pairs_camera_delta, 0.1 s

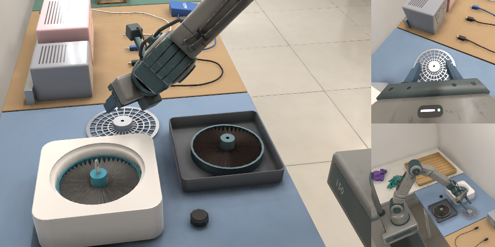R -124 -47 965, -44 27 86, 78 -36 52, 64. Camera 1392, 0 -82 -57

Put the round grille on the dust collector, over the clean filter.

position x=+0 y=+6 z=+4 rotation rx=+0.0 ry=-0.1 rz=+0.0
